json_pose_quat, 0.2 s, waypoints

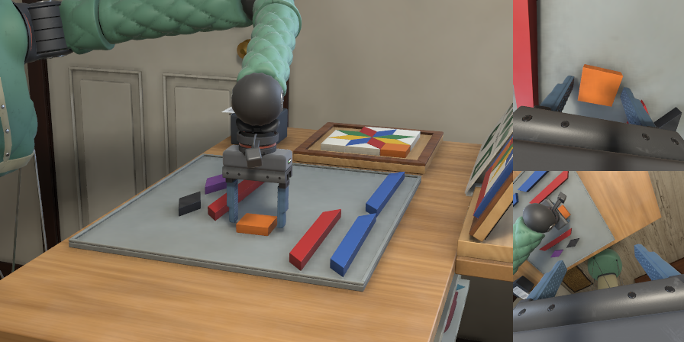R 774 -79 448, 0 0 -100, 0 -100 0, 110. L 849 94 31, 0 0 -100, -93 -37 0, 76. Camera 1659 -901 508, -60 74 -29, 77 63 0
{"right": {"position": [0.774, -0.079, 0.448], "rotation": [0.001, 1.000, 0.000, -0.001], "gripper": 0.110}, "left": {"position": [0.849, 0.094, 0.031], "rotation": [0.000, 0.827, -0.562, -0.002], "gripper": 0.076}}

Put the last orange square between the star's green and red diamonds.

{"right": {"rotation": [0.001, 1.000, 0.000, 0.000]}, "left": {"position": [0.849, 0.094, 0.030], "rotation": [0.001, 0.827, -0.562, -0.002]}}
